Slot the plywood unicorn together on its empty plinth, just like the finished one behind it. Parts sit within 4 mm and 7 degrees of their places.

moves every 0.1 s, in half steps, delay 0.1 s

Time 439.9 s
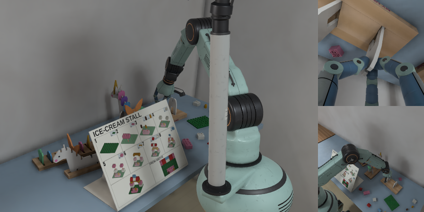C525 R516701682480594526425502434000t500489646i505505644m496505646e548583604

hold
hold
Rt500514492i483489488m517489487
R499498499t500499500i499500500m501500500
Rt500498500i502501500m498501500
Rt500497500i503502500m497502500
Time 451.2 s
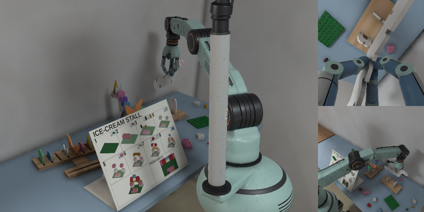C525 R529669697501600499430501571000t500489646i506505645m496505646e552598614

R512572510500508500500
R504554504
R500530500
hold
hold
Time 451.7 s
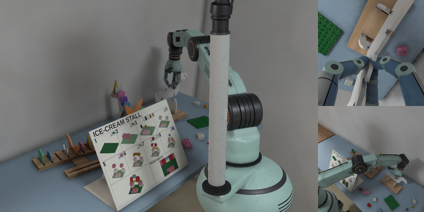C525 R531682698501600499433501574000t500489646i506505645m496505646e553603616

hold
R500508497499502501500
R500516497497504503500
R501518499
R501516499499502501500
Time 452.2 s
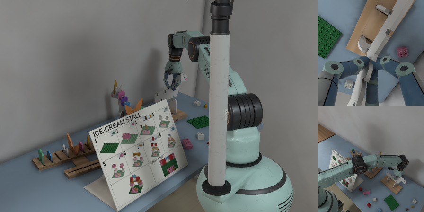C525 R531684697500600498434502575000t500489646i506505645m496505646e553604616

R500516500
R500518500
R500518500
R500518500
R500518500
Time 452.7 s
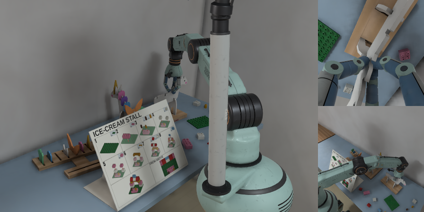C525 R531689697500600497434502575000t500489646i506505645m496505646e553607617

R500518500
R500516500
R500514500
hold
R500502500
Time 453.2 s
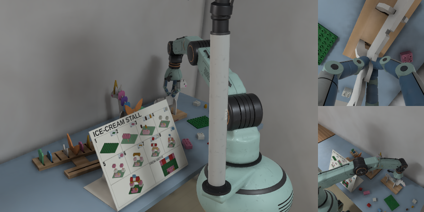C525 R531693697500600497434502575000t500489646i506505645m496505646e553608617

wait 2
R499500501t500515492i483489488m517489487
R499498501t500501500i499500500m501500500
R499498501t500498500i502501500m498501500
Rt500496500i503502500m497502500
Rt500490499i508504499m489505499
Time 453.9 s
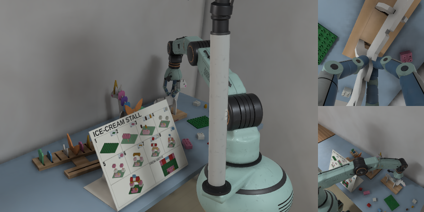C525 R530693698500600497434502575007t500486647i508507646m494507646e553609617

Rt500489499i509504500m489504500
Rt500495500i508503501
Rm495501501
hold
hold
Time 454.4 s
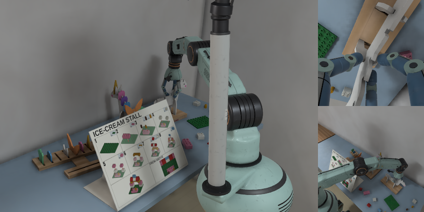C525 R530693698500600497434502575026t500478646i518510646m482511646e553609617

Rm499500500
hold
Ri501500500
hold
R500496500
R500474500
R501446501
R501420501
R497404497
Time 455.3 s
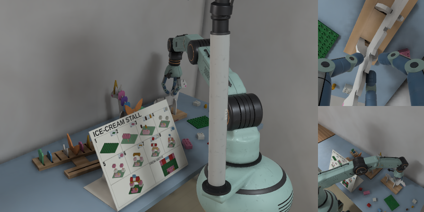C525 R531682698499600498434501575026t500478646i518510646m482511646e553605616

R483402485500496500500
R468412470500494500500
R449430452500490497500
R435454438502486496500
R428472430503484497500
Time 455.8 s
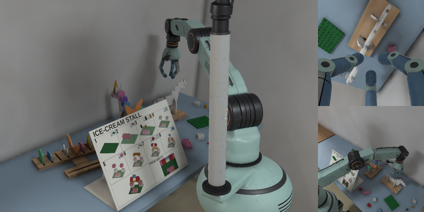C525 R520661688501600499429502570026t500478646i518510646m482511646e548588607

R425482425503482497500
R425492425503480497500
R422498425503478497500
R424504426504476496500
R424510426504476496500
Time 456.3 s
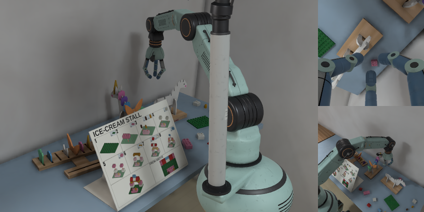C525 R500659668504600503417502555026t500478646i518510646m482511646e539574593

R422512425506474497500
R424514426506472497500
R425516428506470497500
R425518428506470497500
R427520426507470499500
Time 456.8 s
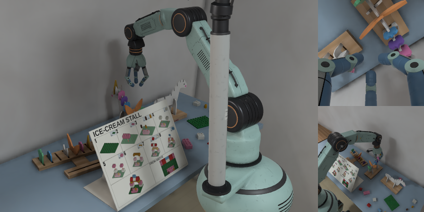C525 R479663648505599511405502531026t500478646i518510646m482511646e531569581

R427522426507470499500
R425524425507470499500
R425526428506468500500
R427526429507468502500
R427526429507470502500
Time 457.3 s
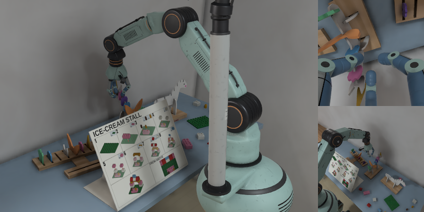C525 R460669630502598518400502505026t500478646i518510646m482511646e522570571

R428528428507470502500
R428530428507470502500
R427530429507470502500
R427530429507472502500
R428532430506472503500
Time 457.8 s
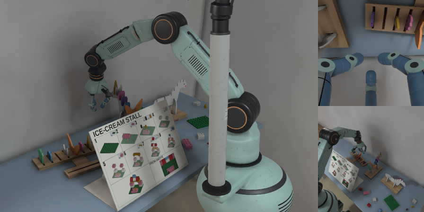C525 R440677610496597525403502476026t500478646i518510646m482511646e512574563

R428532430506472503500
R428532430506476503500
R428534430506478503500
R428536430504478504500
R429536432504480504500
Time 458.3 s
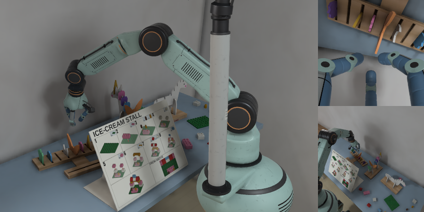C525 R418687589487595528412502453026t500478646i518510646m482511646e501585554

R429538432504482504500
R428540433503484503500
R431540436503486503500
R435542441503490503500
R447538456
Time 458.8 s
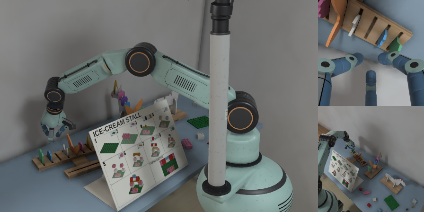C525 R401697572481594529419502441026t500478646i518510646m482511646e491603545

R462536472499498501500
R480522488
hold
hold
hold
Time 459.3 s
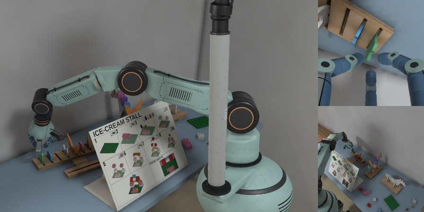C525 R394703567480594528420501440026t500478646i518510646m482511646e488612543

R498516504
R496530507499498499500
R493538510
R491534511500500500500t500504500i496498500m504498500
R494526508
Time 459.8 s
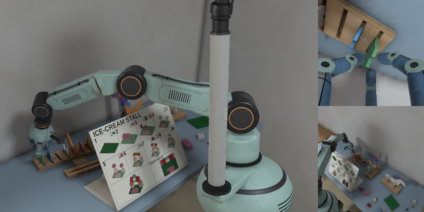C525 R393710569481594527420501440025t500479646i518510646m482510647e486620543

R497516506t500504500m504498500
Rt500504500i496498500m504497500
R500502500t500504500i496498500m504497500
Rt500504500i496498500m504497500
Rt500504500i496498500m505498500
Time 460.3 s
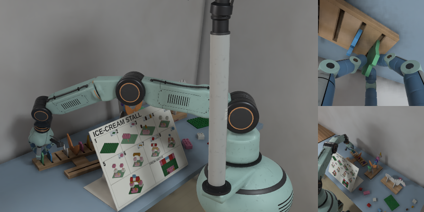C525 R393712570481594528420501440011t500486646i512507646m488506647e486622544

Ri496497500m505497500
Rt500499500i496497500m500500499
Ri495497500
Ri495496499
Rt500506497i494496496m506496497
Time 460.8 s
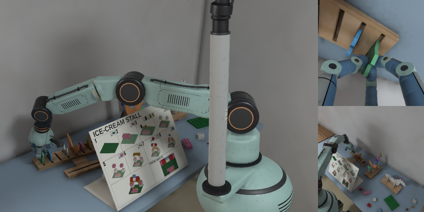C525 R393712569481594528420501440008t500485647i508505647m490506646e486622544

R500488500t500517491i482489485m520488487
R501472501t500527484i472483474m530483476
R503454503t500528482i470481470m531482472
R510440507
R521422519m529482473
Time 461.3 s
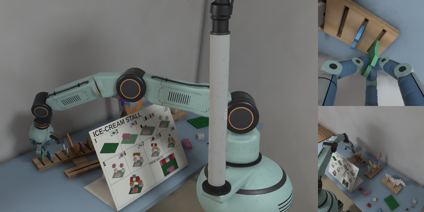C525 R394703570480594528420501440000t500488646i505504645m495504644e488614544

R535414530
R549418542
R557426551
R562432557499498499500
R565442559
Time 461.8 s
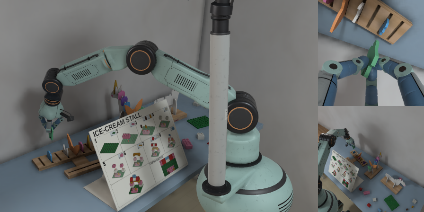C525 R406681582480594527421501439000t500488646i504504645m495504644e498588551

R569446564
R571452562500498500500
R572458564
R575462567
R575466570
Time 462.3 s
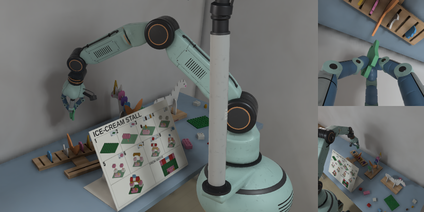C525 R424669598479594527422500438000t500488646i504504645m495504644e514570558

R575468570501498499500
R578472570
R578474570499498499500
R578478570499498499500
R578480572
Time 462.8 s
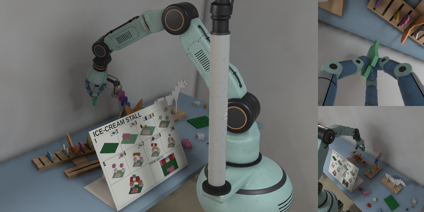C525 R445661617479594526423500437000t500488646i504504645m495504644e528561564

R576484571500498500500
R578486570
R580490573501498499500
R578490572501498499500
R578496572
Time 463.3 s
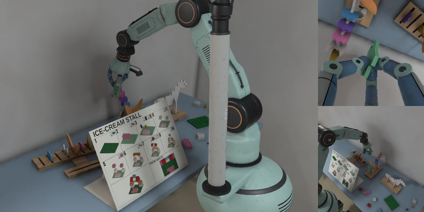C525 R468657639478594526424500435000t500488646i504504645m495504644e538557569

R580498573500498500500
R579502571
R578506572
R578512572
R579520571500498500500
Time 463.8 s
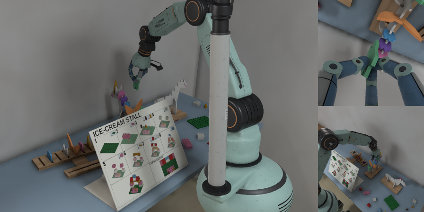C525 R490658659477594525425499434000t500488646i504504645m495504644e545559578

R576528571
R572538567
R560550557501500499500
R548562545
R529562528
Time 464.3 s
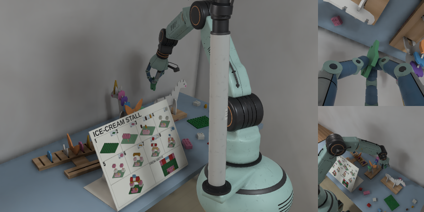C525 R508670676477594525426499433000t500488646i504504645m495504644e550566590

R511552512
R503528503
hold
R501500499
hold
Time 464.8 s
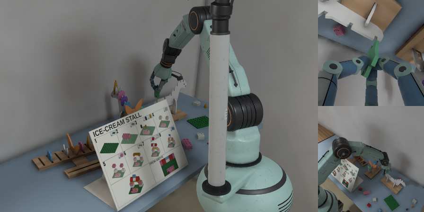C525 R510677678477594525426500433000t500488646i504504645m495504644e549570593

hold
R499504501
R499510501501500499500
R500512500
R500510500501498499500
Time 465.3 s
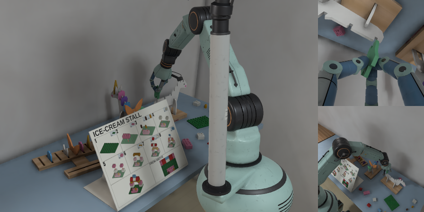C525 R510679678478594526426501433000t500488646i504504645m495504644e549570594

R500512500
R500514500
R500514500
R499516499
R499518499
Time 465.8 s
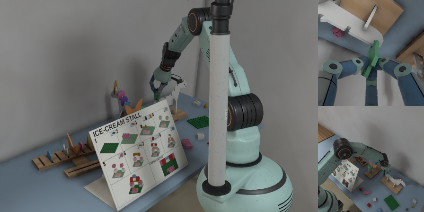C525 R510682678478594526426501433000t500488646i504504645m495504644e548572595

R500518500
R500516500
R500514500
R500508500
hold
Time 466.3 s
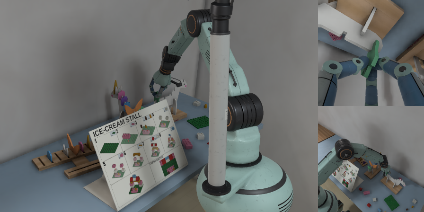C525 R510687678478594526426501433000t500488646i504504645m495504644e548574597

hold
Rt500514492i483489487m516490488
R499500499t500501500i499500500m501500500
Rt500498500i502501500m498501500
R499500499t500496500i503502500m497502500
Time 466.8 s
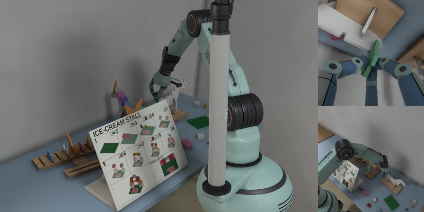C525 R510687677478594526426501433004t500486646i506506646m493506645e548574596

Rt500491500i510505500m492504500
Rt500490500i510505500m491504501
Rt500495501i509504501m492503502
Rt500500501m495502501
Rt500502500m497501501
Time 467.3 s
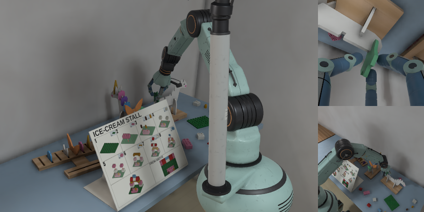C525 R510687677478594526426501433025t500478647i517511646m483510646e548574596

hold
Ri501500500
hold
hold
R507474493
R512446483
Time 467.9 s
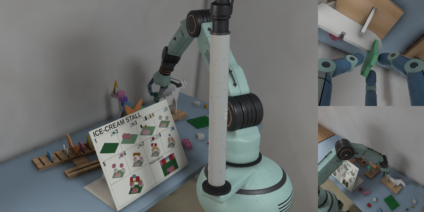C525 R510685677478594526426501433026t500479646i518511646m482510647e548572595

R509426469
R502420456
R484426440499502499500
R468440426
R452462418
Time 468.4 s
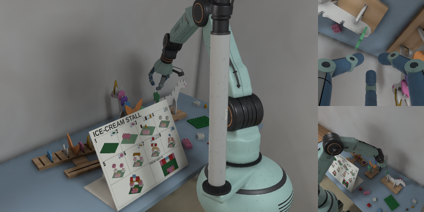C525 R508665663479594526425502433026t500479646i518511646m482510647e551558580

R442478417500502500500
R437494419
R434502419497502500500
R432510421
R431516422499502501500
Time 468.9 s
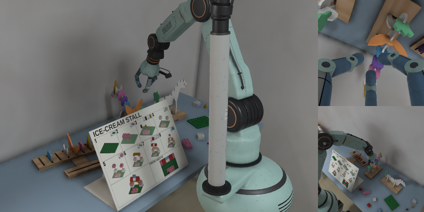C525 R491663640479594526424502435026t500479646i518511646m482510647e547553568

R431520425
R428524425499502501500
R428528428499504501500
R428530428
R429532429500502500500
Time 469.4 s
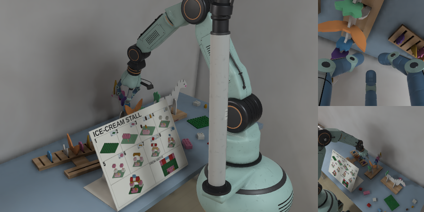C525 R471670620480594527423501437026t500479646i518511646m482510647e538554563

R429536429500504500500
R427536432
R427538432499502501500
R428540433
R429542435499502501500
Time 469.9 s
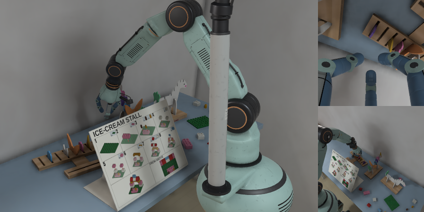C525 R450682599481594527421502439026t500479646i518511646m482510647e524562559

R431544436
R429546438499502501500
R429548440
R436546448
R450544462
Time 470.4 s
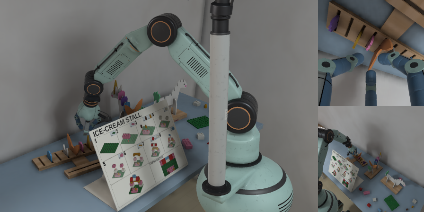C525 R433693584481594527420501440026t500479646i518511646m482510647e508575553

R467538479
R483522491
R496508498
hold
hold
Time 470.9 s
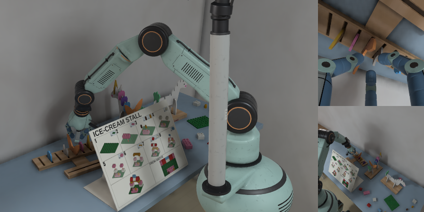C525 R428699581481594527420501440026t500479646i518511646m482510647e504580552

hold
hold
R497516506
R491534511
R487546515
R488550517
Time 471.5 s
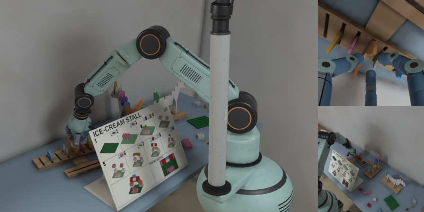C525 R427706584481594527420501440026t500479646i518511646m482510647e501585554

R490550515
R491542511t500505500i496497500m504498500
R494532508
R497520506t500505500m505497500
R497508503t500505500i496498500m505497500
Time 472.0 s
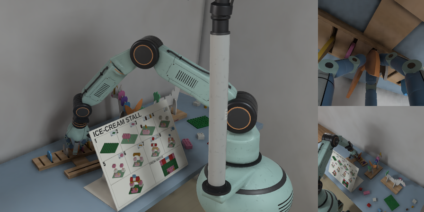C525 R425715586481594527420501440016t500484646i514508646m486508647e497593556

R499502501t500505500i496498500m505497500
Rt500505500i496498500m505497500
Rt500500499i496497500m501499500
Rt500499500i495497500
Ri495497500
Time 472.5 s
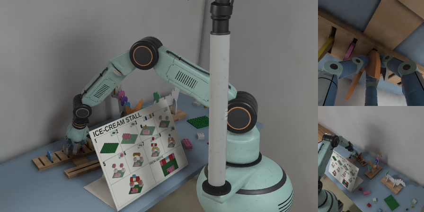C525 R425715587480594527420501440009t500486647i509506647m489506647e497594556

Ri495496499
Rt500506497i493495496m507496496
R500498500t500517491i481488485m521488486
R500488500t500526484i471482473m530483475
R501476501t500528481i470481469m531482471
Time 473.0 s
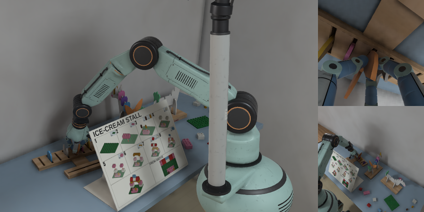C525 R425714587481594527420501440001t500488646i505504645m494504645e497593556

R503458503i470481470m530482472
R506442506
R517426515
R529416525
R540416536
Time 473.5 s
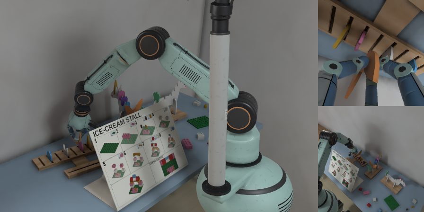C525 R429695591480594527420500440000t500488646i504504645m494504645e505580556

R547422544
R553430552
R557436556500498497500
R562442559
R567448561500498500500
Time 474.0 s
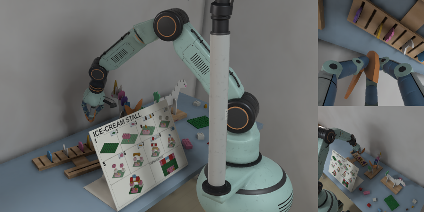C525 R445677606480594527421501439000t500488646i504504645m494504645e520566560

R566456564500498500500
R568460565
R571462568501498499500
R569466567
R571470568500498500500
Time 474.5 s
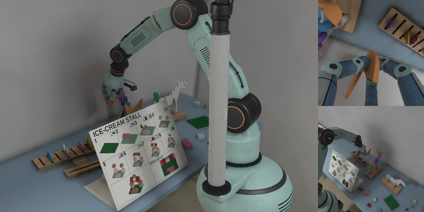C525 R464666624479594526422501437000t500488646i504504645m494504645e533558564

R572474570
R573478571500498500500
R572482570
R572484570501498499500
R573486571
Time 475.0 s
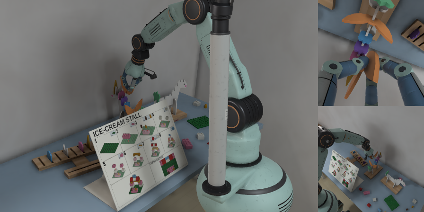C525 R482661642479594526423500436000t500488646i504504645m494504645e543555569

R575490572
R576496571500498500500
R573500571
R575504572501498499500
R573512571
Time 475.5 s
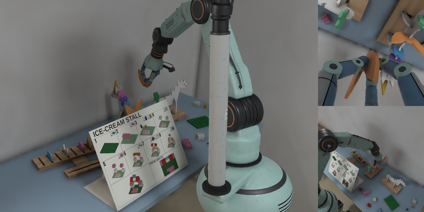C525 R504661664478594525425500434000t500488646i504504645m494504644e550557578

R572518570
R572530570500498500500
R568540565
R557554554
R543564542
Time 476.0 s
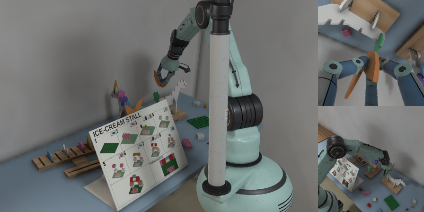C525 R522672680478594524425500433000t500488646i504504645m494504645e555565591

R523560525
R510550510
R504530502
hold
hold
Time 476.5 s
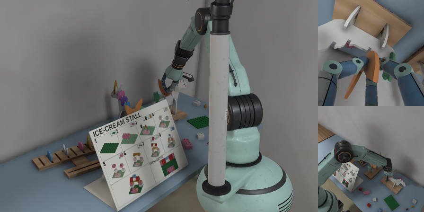C525 R524681683478594525425500434000t500488646i504504645m494504645e555571597

hold
R499504499503498500500
R499510499504498502500
R500512497506498503500
R501512499506498503500
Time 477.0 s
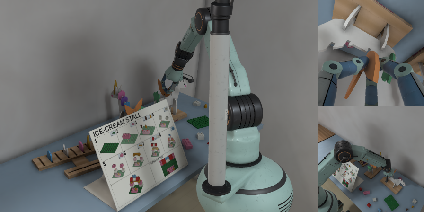C525 R524682682476593528426501433000t500488646i504504645m494504645e555571597

R500512500503498503500
R500512500
R500514500
R500516500
R500518500
